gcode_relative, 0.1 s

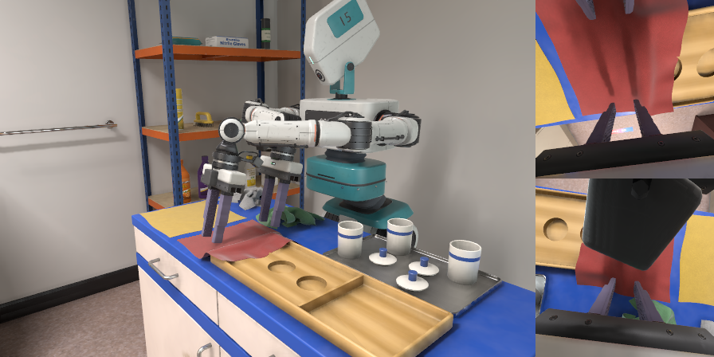R 505 145 44, 26 0 -97, -1 -100 0, 42. L 679 141 44, 26 0 -97, 1 100 0, 42. Base. Camera 1114 934 404, -59 -77 -24, -79 61 -1

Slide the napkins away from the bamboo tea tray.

T1 G91 G1 X0.9 Y-0.1 Z-5.5
T2 G91 G1 X0.4 Y0.0 Z-5.4
